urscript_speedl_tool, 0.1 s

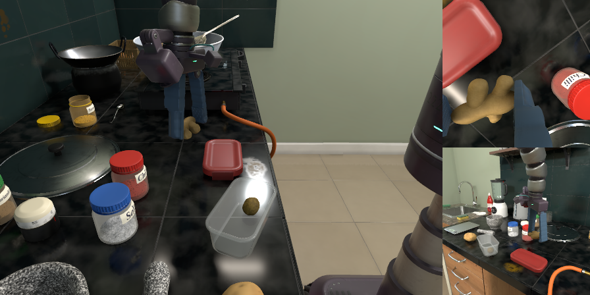R -101 311 597, -7 99 -11, -45 -14 -88, 88. Camera 1236, 0 51 86, 100 0 0

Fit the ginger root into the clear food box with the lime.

speedl(in_tool([0.184, 0.138, 0.019, 0.24, 0.06, -0.18]), a=5)
rq_move(77)
